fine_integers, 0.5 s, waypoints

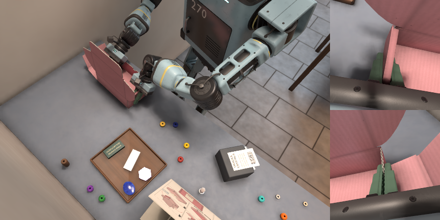R 475 -235 55, 87 15 -47, 17 -98 0, 2. L 436 -13 26, 55 9 -83, 16 -99 0, 10. Base. Camera 746 523 976, -36 -37 -86, -80 59 8
47509,-23492,5492,-26050,-2273,-15702,202,43644,-1334,2636,-29451,-2420,-9033,970,0,0,0

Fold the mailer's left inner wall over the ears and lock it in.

47437,-16039,5287,-25866,-2305,-15881,9,43603,5984,2428,-29393,-2259,-9314,901,-10,0,3
